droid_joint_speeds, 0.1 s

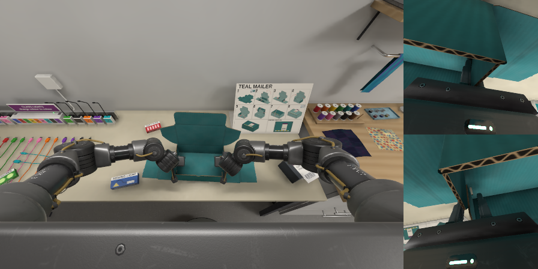R joints 51 22 -96 96 -46 -65 139, 480 -115 39, 51 0 -86, 0 100 0, 29. L joints 48 25 -91 94 -47 -58 132, 478 136 24, 42 -2 -91, 4 100 0, 2. Torso joints 940. Base. Head 0 55. Camera 122 0 785, 57 0 -82, 0 -100 0

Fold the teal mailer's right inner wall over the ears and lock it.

[0.02, 0.09, 0.20, 0.26, -0.37, -0.02, 0.24, 0.65, 0.00, 0.00, -0.01, -0.02, 0.02, 0.02, -0.02, 1.00, 0.002, 0.000, 0.000, 0.00, 0.00, 0.00]
